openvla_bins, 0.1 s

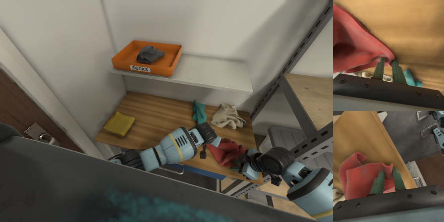R 317 254 619, -22 45 87, -55 67 -49, 23. L 228 154 712, 36 31 88, -81 -36 46, 20. Base. Head 15 47. Camera 1443, 0 -68 -73

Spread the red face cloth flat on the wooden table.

128 128 128 128 128 128 46 129 128 128 127 128 128 40 128 128 128 128 128
